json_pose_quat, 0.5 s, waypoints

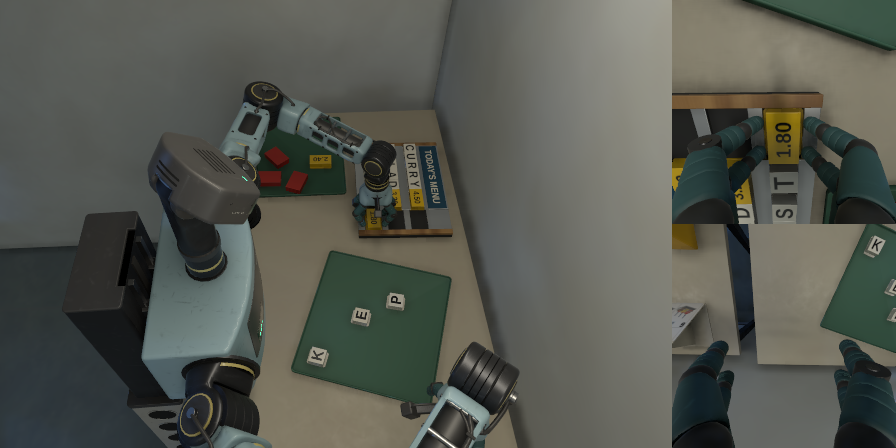R 427 -262 302, 0 0 -100, 0 100 0, 112, tips 19 -66 131, 19 66 131, -19 66 131, -19 -66 131. L 398 373 34, 0 -1 -100, -100 8 0, 40, tips 19 28 131, 19 -29 131, -19 -28 131, -19 28 131. Base. Camera 225 -491 1162, 5 60 -80, 100 -8 0
{"right": {"position": [0.427, -0.262, 0.302], "rotation": [0.001, 0.000, -1.000, 0.001], "gripper": 0.112, "thumb": [0.019, -0.066, 0.131], "index": [0.019, 0.066, 0.131], "middle": [-0.019, 0.066, 0.131], "ring": [-0.019, -0.066, 0.131]}, "left": {"position": [0.398, 0.373, 0.034], "rotation": [0.002, 0.679, -0.734, 0.002], "gripper": 0.040, "thumb": [0.019, 0.028, 0.131], "index": [0.019, -0.029, 0.131], "middle": [-0.019, -0.028, 0.131], "ring": [-0.019, 0.028, 0.131]}, "base": [0.000, 0.000, 0.000]}

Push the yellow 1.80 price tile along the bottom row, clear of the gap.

{"left": {"position": [0.397, 0.370, 0.048], "gripper": 0.044, "thumb": [0.019, 0.030, 0.131], "index": [0.019, -0.030, 0.131], "middle": [-0.019, -0.029, 0.131], "ring": [-0.019, 0.030, 0.131]}}
